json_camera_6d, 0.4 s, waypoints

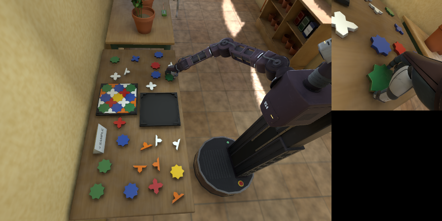R 31 -251 1295, -6 53 85, -77 -57 30, 39, tips 13 4 104, 12 75 105, 5 37 62, -8 34 55, -18 33 50. Base. Camera 979, 6 -53 -85
{"arm": {"position": [0.031, -0.251, 1.295], "rotation": [-0.637, 0.631, -0.443, -0.769, -0.566, 0.299], "gripper": 0.039, "thumb": [0.013, 0.004, 0.104], "index": [0.012, 0.075, 0.105], "middle": [0.005, 0.037, 0.062], "ring": [-0.008, 0.034, 0.055], "little": [-0.018, 0.033, 0.050]}, "base": [0.000, 0.000, 0.000]}

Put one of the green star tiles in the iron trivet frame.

{"arm": {"position": [0.032, -0.257, 1.275], "rotation": [-0.630, 0.636, -0.445, -0.774, -0.560, 0.295], "gripper": 0.021, "thumb": [0.015, 0.035, 0.099], "index": [0.015, 0.045, 0.101], "middle": [0.005, 0.037, 0.057], "ring": [-0.008, 0.033, 0.051], "little": [-0.017, 0.033, 0.047]}, "base": [0.000, 0.000, 0.000]}
